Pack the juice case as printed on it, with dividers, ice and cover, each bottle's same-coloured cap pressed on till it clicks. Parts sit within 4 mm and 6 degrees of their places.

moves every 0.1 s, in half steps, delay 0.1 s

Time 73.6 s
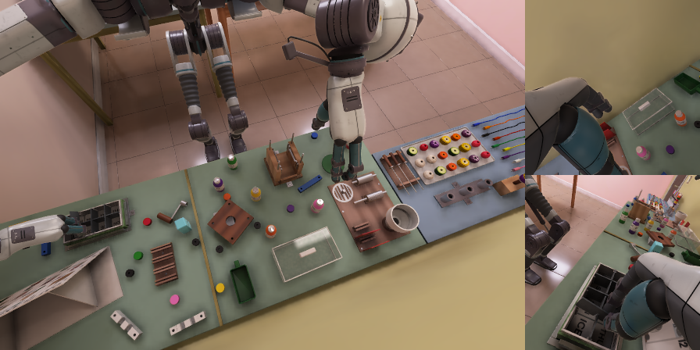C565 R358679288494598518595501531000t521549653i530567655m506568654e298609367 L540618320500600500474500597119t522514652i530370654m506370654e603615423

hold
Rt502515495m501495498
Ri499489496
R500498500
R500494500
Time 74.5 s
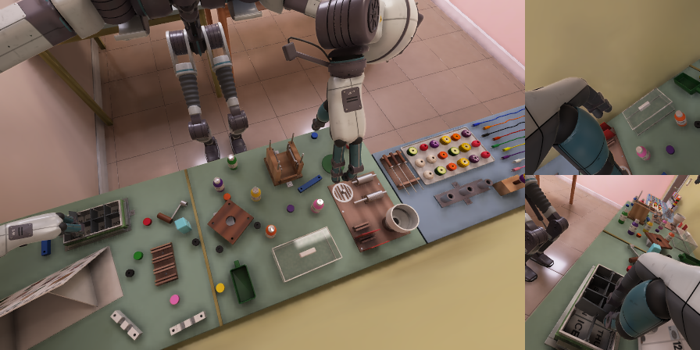C565 R358676288496599511595501531000t522549653i530567655m506568654e295608370 L540619320500600500474500597119t522514652i530370654m506370654e603615423

R495482514484500495500
hold
hold
hold
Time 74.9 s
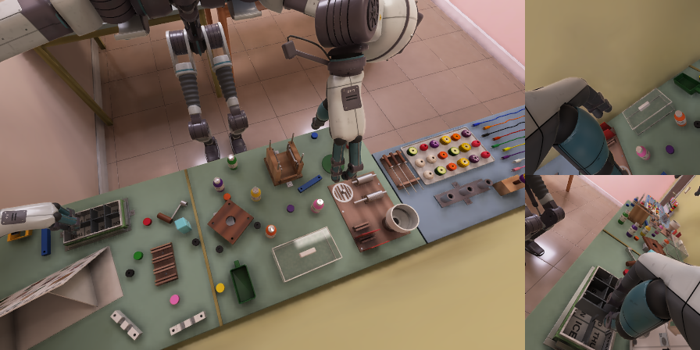C565 R357673290499600499595501531000t522549653i530567655m506568654e290606378 L540618320500600500474500597119t522514652i530370654m506370654e603615423

hold
hold
R500506497499500496500
R500512493499500491500e500498500
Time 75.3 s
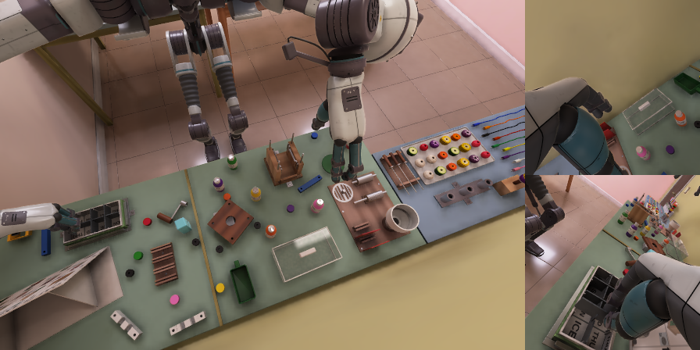C565 R357673290499600499595501531000t522549653i530567655m506568654e290606378 L540618320500600500474500597119t522514652i530370654m506370654e603615423

R500510493500500493500
R500502497
hold
hold
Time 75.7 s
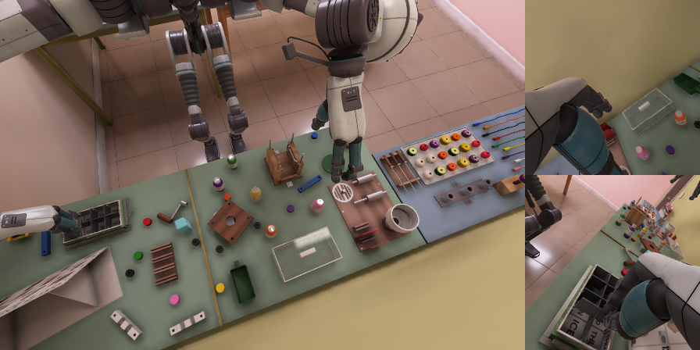C565 R358675288504600499595497531000t522549653i530567655m506568654e290606377 L540618320500600500474500597119t522514652i530370654m506370654e603615423

R500502500
R498504501
R498510501
R500512500
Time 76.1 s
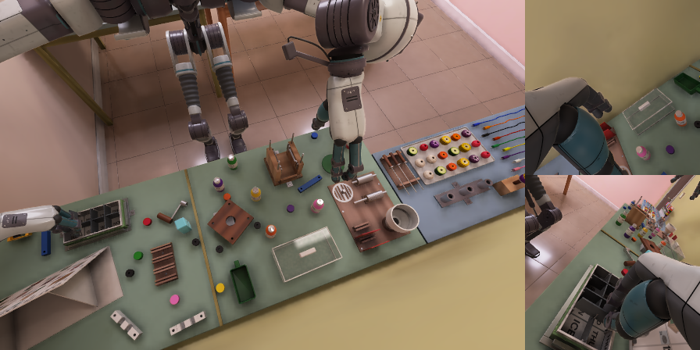C565 R358675289504600499595497531000t522549653i530567655m506568654e290606377 L540618320500600500474500597119t522514652i530370654m506370654e603615423

hold
R500502500
hold
hold
R500486500
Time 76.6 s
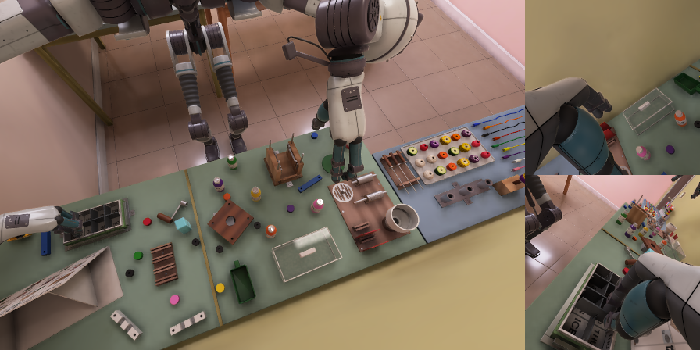C565 R358676289504600499595497531000t521549653i530567655m506568654e290607377 L540618320500600500474500597119t522514652i530370654m506370654e603615423

R500474500
R498476504
R499488508
R499496506
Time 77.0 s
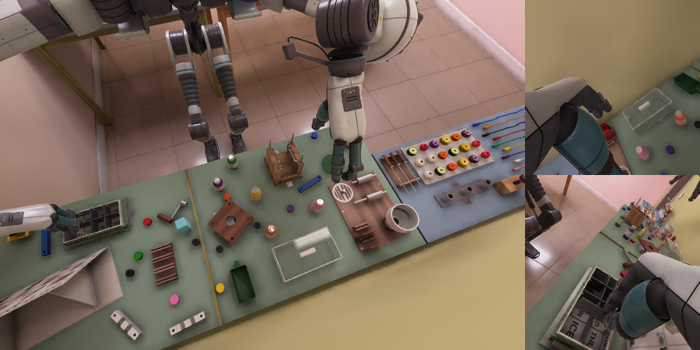C565 R357672289504600499595497530000t521549653i530567655m506568654e290606378 L540618320500600500474500597119t522514652i530370654m506370654e603615423

R500500503
hold
hold
R500504500496502498500
R499506498492504496500
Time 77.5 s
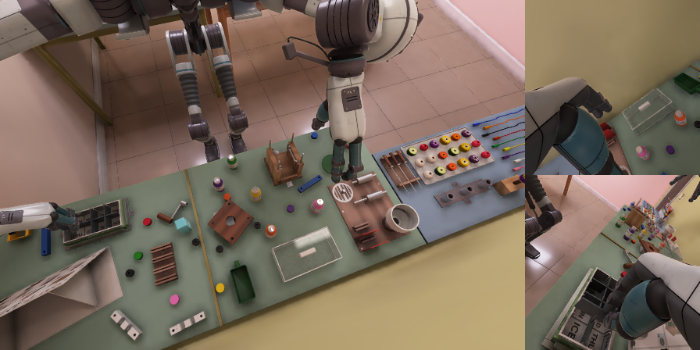C565 R357672290504600499595497530000t521549653i530567655m506568654e289606379 L540619320500600500474500597119t522514652i530370654m506370654e603615423

R497508500489506495500
R499506498489506495500
R500504500
hold
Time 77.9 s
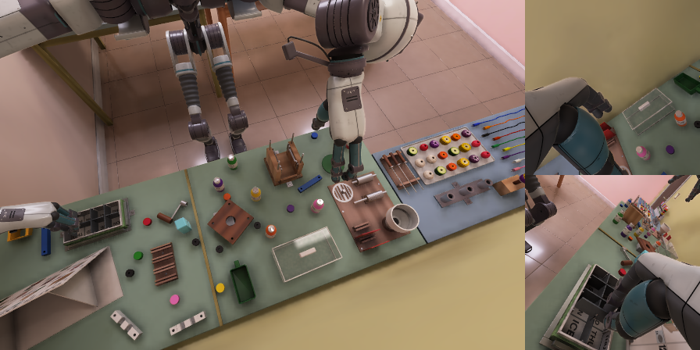C565 R357674289506599492596496527000t521549653i530567655m506568654e287606382 L540618320500600500474500597119t522514652i530370654m506370654e603615423

hold
hold
R500502500500498500500
R500506500498498501500
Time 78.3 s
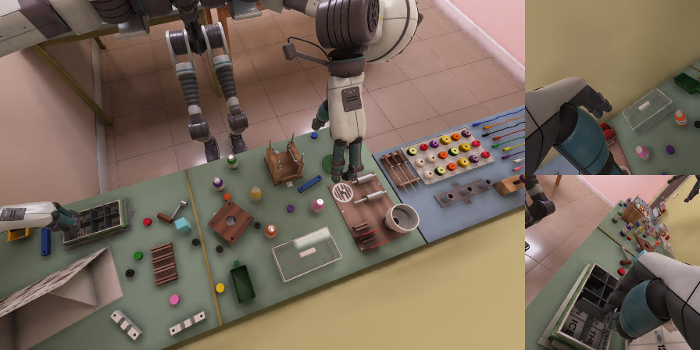C565 R357674289507599491596496527000t521549653i530567655m506568654e287606383 L540619320500600500474500597119t522514652i530370654m506370654e603615423

R500510500
R500512500
R500510500
hold
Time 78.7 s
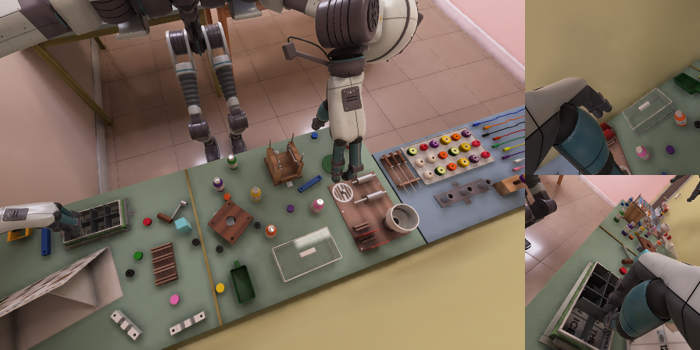C565 R357676289506599490596497528000t521550653i530567655m506568654e287606383 L540618320500600500474500597119t522514652i530370654m506370654e603615423

hold
R500492500
R500480500
R498480504
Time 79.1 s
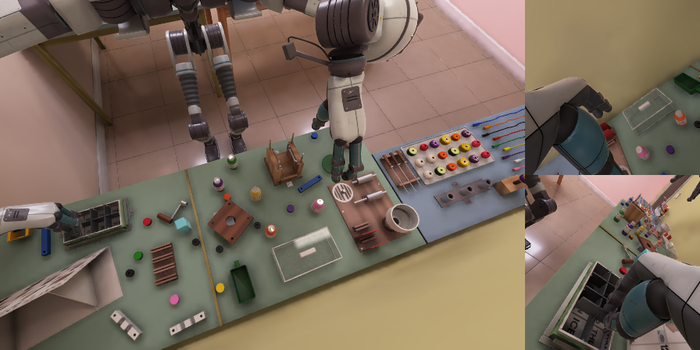C565 R357675289506599491596497528000t521550653i530567655m506568655e287606383 L540619320500600500474500597119t522514652i530370654m506370654e603615423

R498490507
R498498507
R500500503
hold
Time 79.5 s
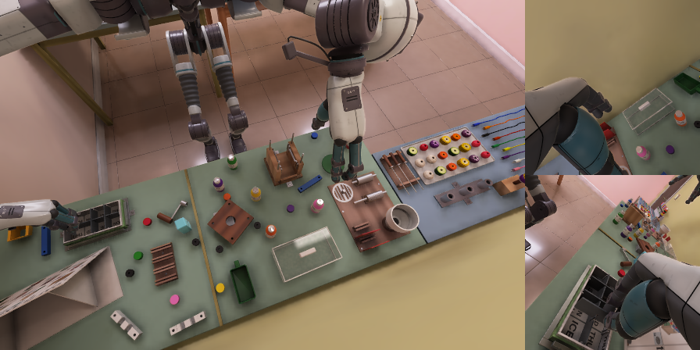C565 R357672290506599490596497528000t521550653i530567655m506568655e286606384 L540618320500600500474500597119t522514652i530370654m506370654e603615423

hold
R499506496502500496500
R500510493504502495500
R500508493
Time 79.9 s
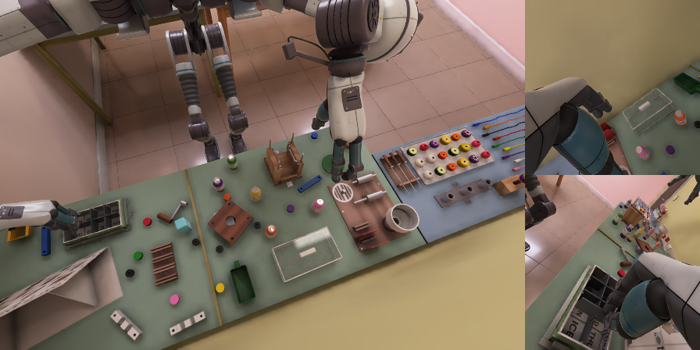C565 R357673290508599491596495528000t521550653i530567655m506568655e286606384 L540618320500600500474500597119t522514652i530370654m506370654e603615423

hold
hold
hold
hold
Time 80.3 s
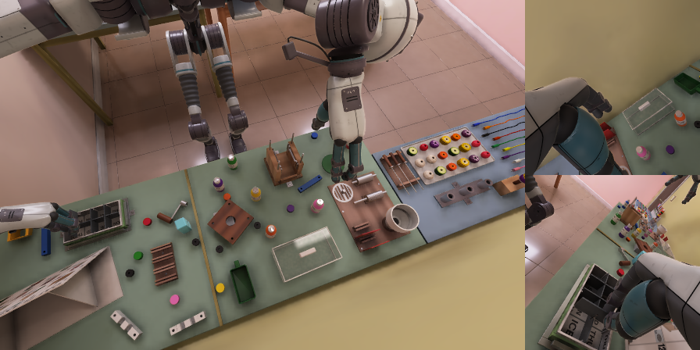C565 R357674289508599492596494527000t521550653i530567655m506568655e287606383 L540618320500600500474500597119t522514652i530370654m506370654e603615423

R500508500
R500516500
R500514500
hold
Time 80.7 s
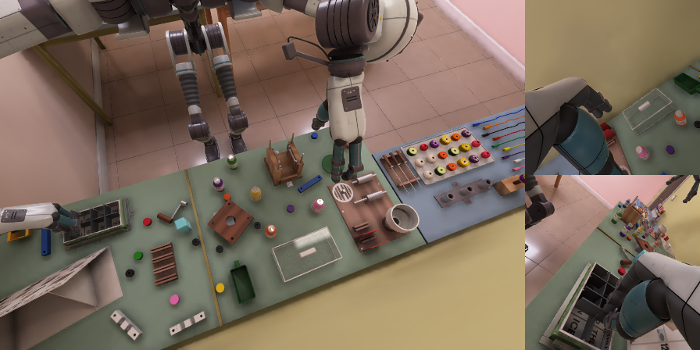C565 R357676289508599492596494527000t521550653i530567655m506568654e287607383 L540618320500600500474500597119t522514652i530370654m506370654e603615423

hold
R500514500503500500500t503517494i499487495m500494497
R502524499504500502500t503522491i499484493m500492496
R502528499t503523491i499483492
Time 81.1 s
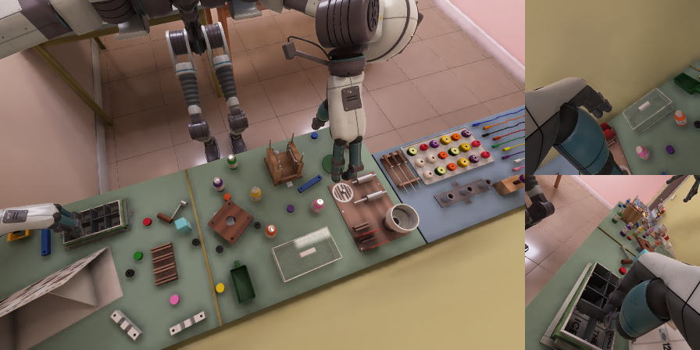C565 R357677289508599493596494527000t522550653i530566655m506568654e287607382 L540618320500600500474500597119t522514652i530370654m506370654e603615423

R499530498
R499532498503500500500t503524490e504498492
R498534497t502518493i500488495m500494498e504500495
R498532497t501506498i500496499m500498499
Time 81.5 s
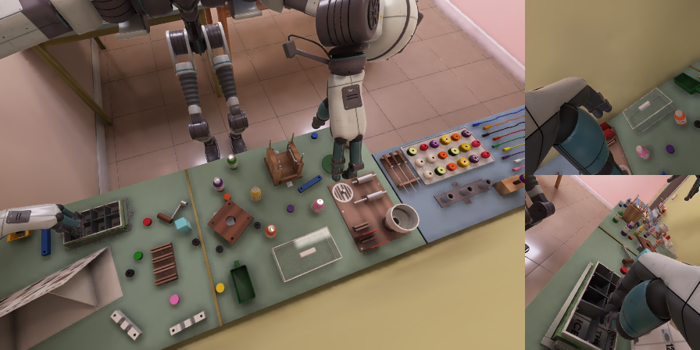C565 R358678289508599493596494527000t521550652i529566654m506568654e288607381 L541618321500600500474500597119t522514652i530370654m506370654e603615423

Rt500499500i500500501m501500500
R499520498i500501500m500500499
Rt501500500m500501500
Rt501500500i500501499m500501500
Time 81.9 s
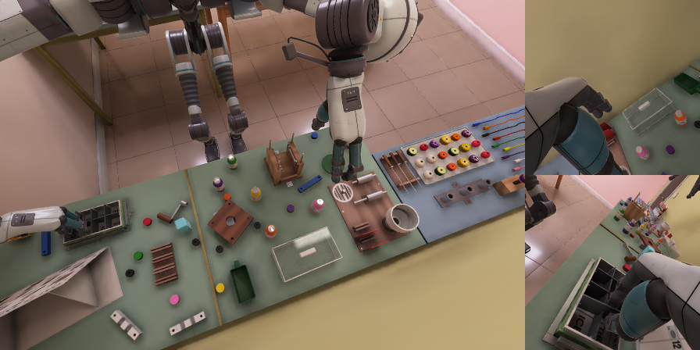C565 R357681289508600494596494527000t521548653i529568655m506569654e288607381 L540619320500600500474500597119t522514652i530370654m506370654e603615423

Rt500498500i500503500m500503500
Rt500494500i500507500m500507500
Rt500493500i500508500
Rt500495500i500508500m500503501
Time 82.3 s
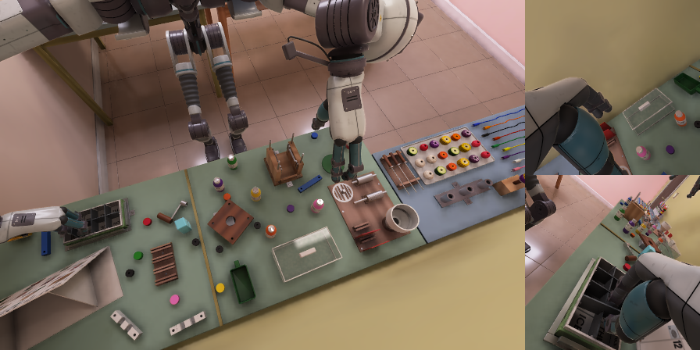C565 R357682289508600494596494527007t521545653i529572654m506573654e288608381 L540618320500600500474500597119t522514652i530370654m506370654e603614423

hold
R500498500497500500500i501503500
R500492503491498501500i501501500
R499486506484494502500i501498501
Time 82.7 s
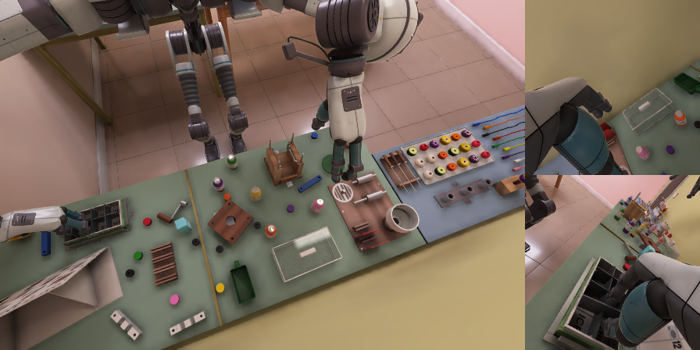C565 R357681289508599493596495527015t521541653i530578654m506575655e288607381 L540618320500600500474500597119t522514652i530370654m506370654e603614423

R500482507482494503500i500497501
R500482507482494503500i500496500
R498488504488496501500
R500496500
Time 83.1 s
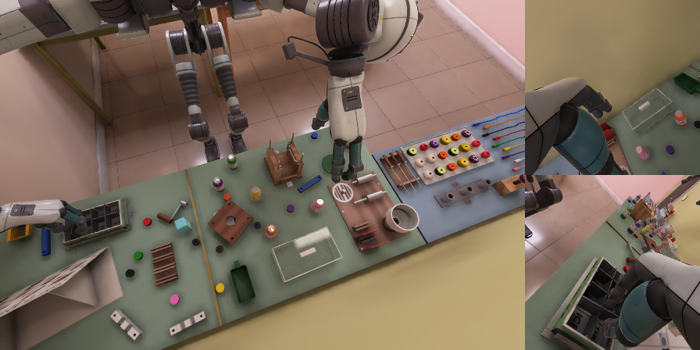C565 R357678290506598481595501532013t521541653i530575655m506575655e285606386 L540618320500600500474500597119t522514652i530370654m506370654e603614423

hold
Ri500498500m500498500
Rt500504500i500495500m500495500
Rm500495500
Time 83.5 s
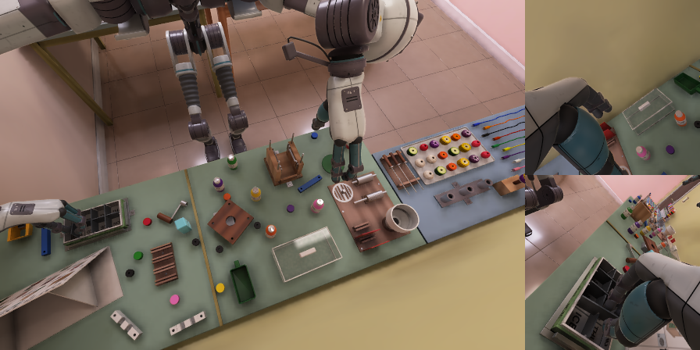C565 R357678290506598480595500532012t521541653i530573655m506574655e285606387 L540619320500600500474500597119t522514652i530370654m506370654e603614423

Ri500495500m500494500
Rt500503501i500495500m500494500
Rt500503501i500495500m500495500
Rt500504500
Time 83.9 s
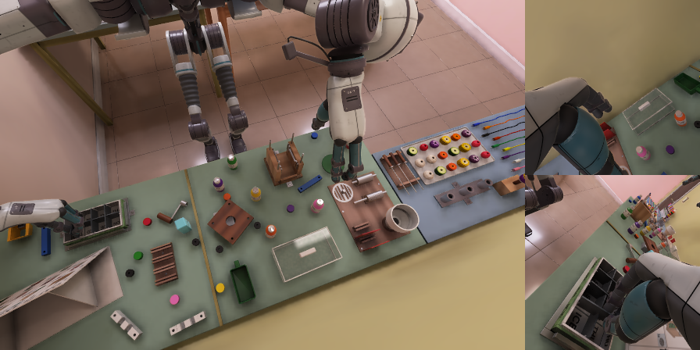C565 R357678290506598480595500532001t521545653i530567655m506567655e285606387 L540618320500600500474500597119t522514652i530370654m506370654e603614423

Rt500504499m500499499
Rt501510496i499494497m500497498
Rt502515494i499490495m500495497
Rt502516494i499489495m501494497
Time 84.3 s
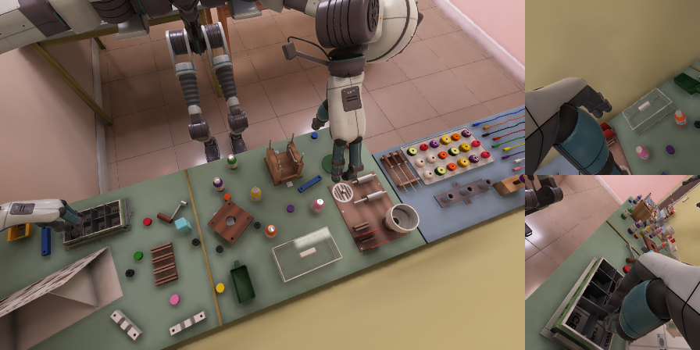C565 R357678290506598480595500532000t521547653i530566655m506566654e285606387 L540618320500600500474500597119t522514652i530370654m506370654e603614423

hold
hold
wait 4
R500496500
R500492500501500502500
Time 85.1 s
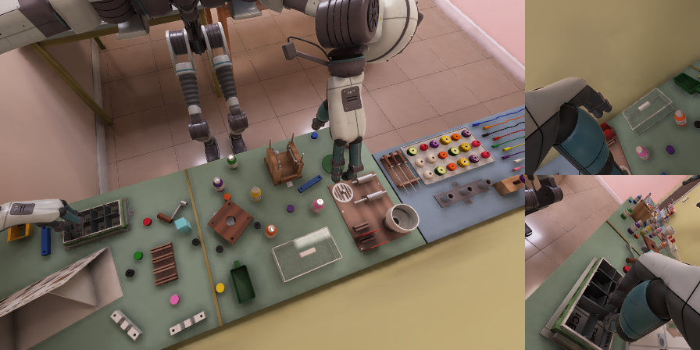C565 R357678290506598480595500532000t521548653i530566654m506565654e285606387 L540618320500600500474500597119t522514652i530370654m506370654e603614423

R500490497511500505500
R502488493522500506500
R504484492526500508500
R504480495524500509500
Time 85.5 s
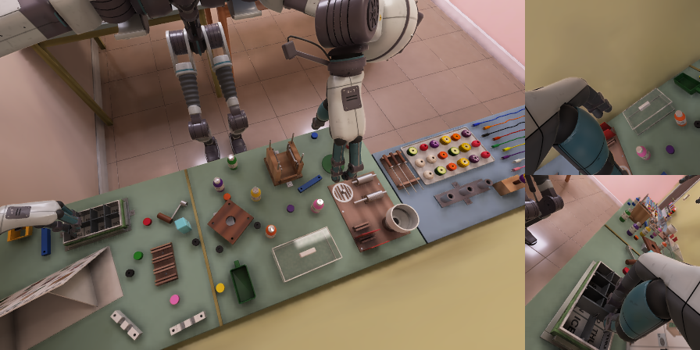C565 R357675289503599490595500532000t521548653i530566654m506565654e287606383 L540618320500600500474500597119t522514652i530370654m506370654e603614423

R502486499515500507500
hold
hold
hold
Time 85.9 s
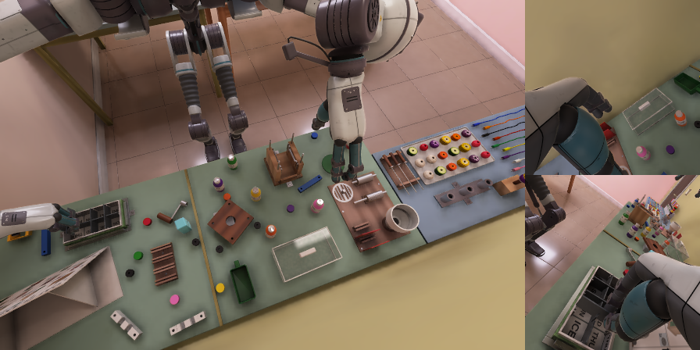C565 R357673289500600499595501532000t521548653i530566654m506565654e290606377 L540618320500600500474500597119t522514652i530370654m506370654e603614423

R502510496502496496500
R502518493502492493500
R501516494
hold
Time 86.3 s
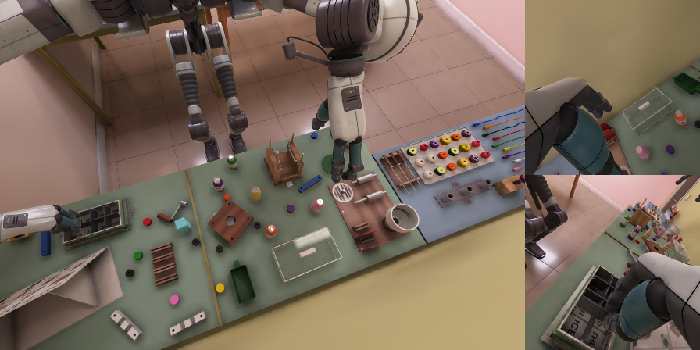C565 R358675289503600500594497535000t521548653i530566654m506565654e291607376 L540619320500600500474500597119t522514652i530370654m506370654e603614423

hold
hold
R500502500502500499500
R499506498500500497500
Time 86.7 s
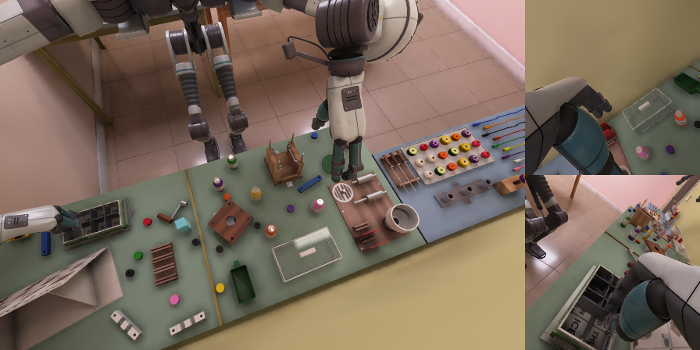C565 R358675289503600500594497535000t521548653i530566654m506565654e291608376 L540618320500600500474500597119t522514652i530370654m506370654e603614423

R499510498500500497500
R500512500
Re500492497
hold
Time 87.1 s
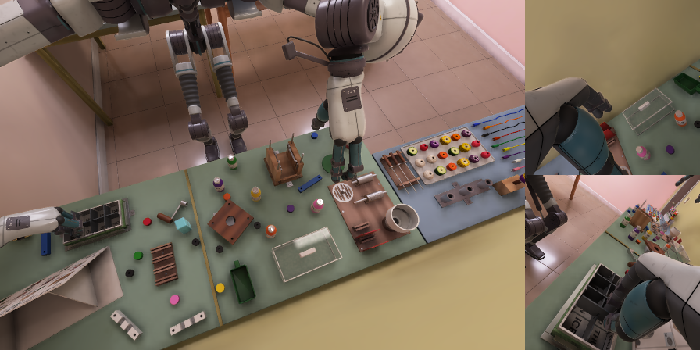C565 R358678289504600501594496535000t521548653i530566654m506565654e292608375 L540618320500600500474500597119t522514652i530370654m506370654e603614423

hold
hold
R500512500501500502500t502518493i500488495m500494497
R500524500t502523491i499485494m500492496
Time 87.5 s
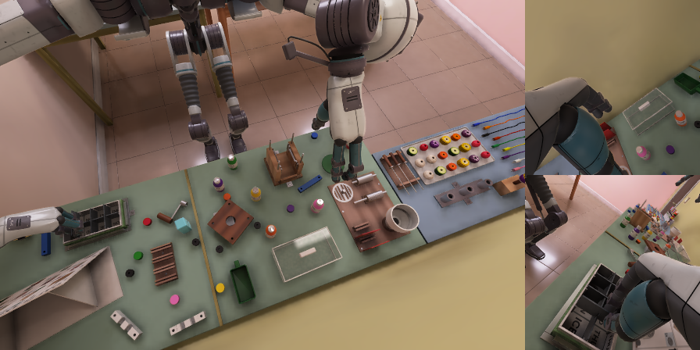C565 R358678289504600501594496535000t521548653i530566654m506565654e292607375 L540618320500600500474500597119t522514652i530370654m506370654e603615423

R502526499t502524491i499484494
R500520500i499484493
R500512500
R500508500t502518493i500488495m500494497
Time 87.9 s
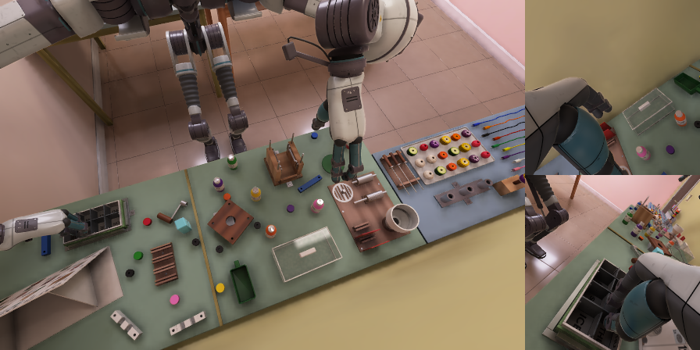C565 R358683288504600501594496535000t521548653i529565654m506565654e292608374 L540619320500600500474500597119t522514652i530370654m506370654e603615423

R500504500t501506498i500496499m500498499
R500502500t500499500i499500500m500501500
Ri499501500
Rm500501500
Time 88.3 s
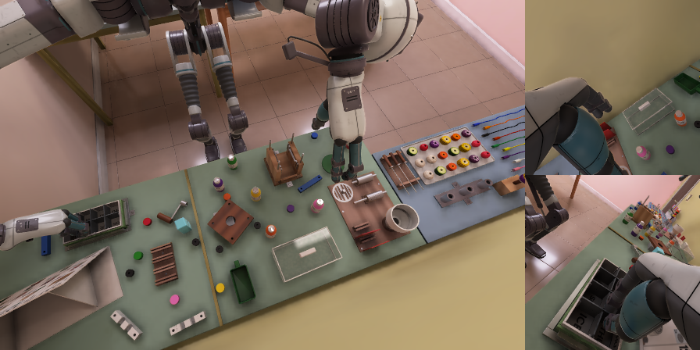C565 R358683288504600501594496535000t521546653i529566655m506566654e292609374 L540618320500600500474500597119t522514652i530370654m506370654e603615423

Rt500500499i500501500m500501500
Rt500498500i500503500m500504500
Rt500494500i500510500m500509500
R500500500t501493500i501510500m500510500
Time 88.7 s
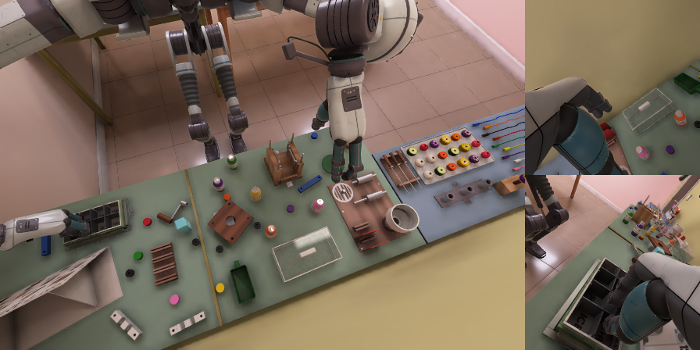C565 R358683288504600501594496535003t521545653i529568654m506568654e292609374 L540618320500600500474500597119t522514652i530370654m506370654e603615423

Rt501496500i501509499m500509500
Rt501500500i502506500m500507501
hold
Ri501502501m500505502
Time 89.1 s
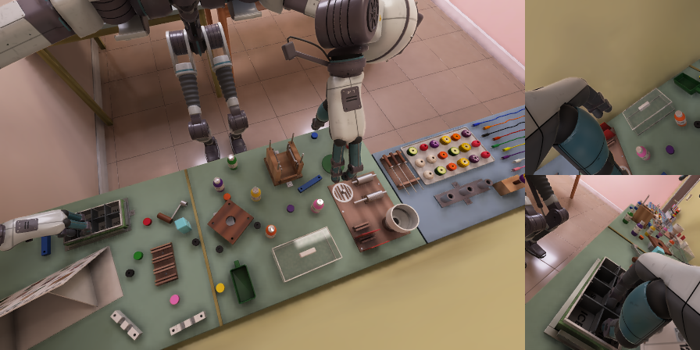C565 R357683288504600501594496535015t522540653i530578654m506575653e292609374 L540618320500600500474500597119t522514652i530370654m506370654e603615422

R503484500i500500501
R501462502m500505503
R501462502i500499501
Ri500497500m500497500
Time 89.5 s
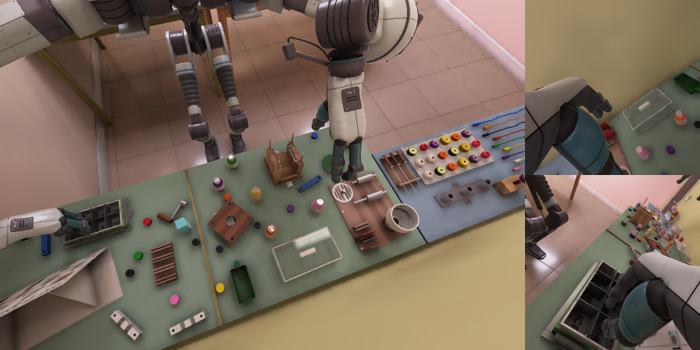C565 R358678288504600501594496535017t522541653i530578655m506580655e292608375 L540619320500600500474500597119t522514652i530370654m506370654e603615423

R500498500m500495499
Ri499497499
hold
Rt499497501i499504501m500497498
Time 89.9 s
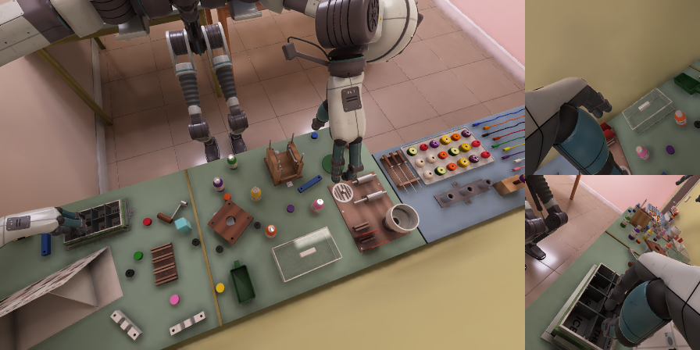C565 R358677288504600501594496535013t522541653i530575655m506576655e292608375 L540619320500600500474500597119t522514652i530370654m506370654e603615423

Rt499484503i499520504m500487488
Rt500468503i496537503m502478466
Rt500455499i494542498m502482455
Rt501463497i493535494m502493455
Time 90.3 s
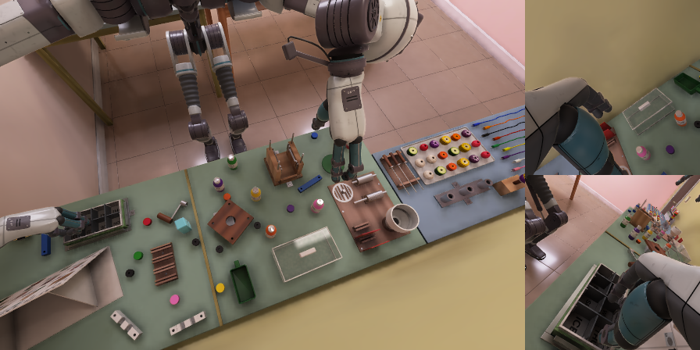C565 R358677288504600501594496535039t521519656i527603659m507556631e292608375 L540618320500600500474500597119t522514652i530370654m506370654e603615423

Rt500474496m501499474
Rm500500488
Rm500501495
hold
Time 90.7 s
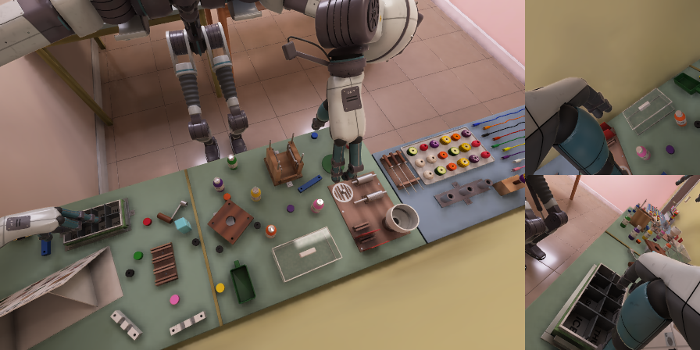C565 R358677288504600501594496535084t521487652i521629653m508553596e292608375 L540618320500600500474500597119t522514652i530370654m506370654e603615423

Rm500501498
R503486500500502500500t500507501i500490502
R510464500500506500500t500511502i500486502
R526446501500514500500t500513501i500485501
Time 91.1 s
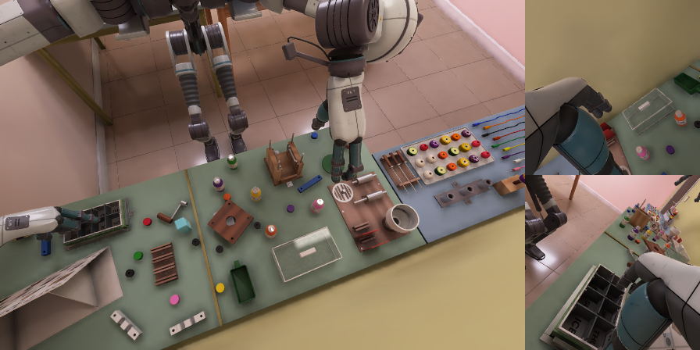C565 R358675288504600501594496534078t521490652i521624654m508554593e292607375 L540619320500600500474500597119t522514652i530370654m506370654e603615423

R550444503501524502500t500512500i500488500
R566452502501532502500t500511500i500489500
R570466501501536502500t500510500i500489500e496488505
R571482502500536500500t500511500i500489500e496488505
